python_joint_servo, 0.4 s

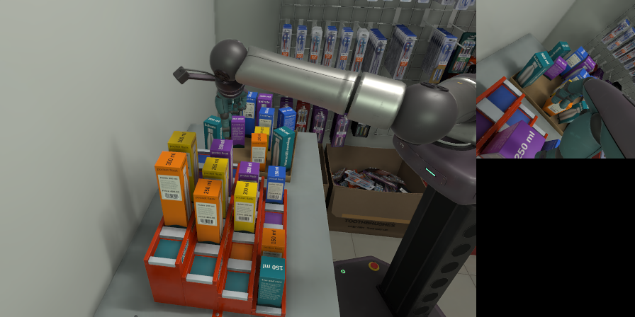R joints -34 76 -91 67 44 82 65, 624 -119 307, -2 0 -100, -16 -99 0, 72, tips 14 3 125, 23 90 126, 6 90 125, -10 41 62, -22 40 55. Torso joints 798. Base. Camera 731 596 721, -16 -80 -59, -98 18 1
arm.servo_j([-0.591, 1.332, -1.594, 1.176, 0.765, 1.424, 1.139])
arm.gripper.move(0.072)
arm.move_thumb(0.014, 0.003, 0.125)
arm.move_index(0.023, 0.090, 0.126)
arm.move_middle(0.006, 0.090, 0.125)
arm.move_ring(-0.010, 0.041, 0.062)
arm.move_little(-0.022, 0.040, 0.055)
torso.move(0.798)
base.move(0.000, 0.000, 0.000)

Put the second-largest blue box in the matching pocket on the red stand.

arm.servo_j([-0.579, 1.144, -1.583, 1.475, 0.761, 1.090, 0.582])
arm.gripper.move(0.071)
arm.move_thumb(0.015, 0.003, 0.125)
arm.move_index(0.023, 0.091, 0.126)
arm.move_middle(0.006, 0.089, 0.125)
arm.move_ring(-0.010, 0.041, 0.065)
arm.move_little(-0.021, 0.040, 0.058)
torso.move(0.799)
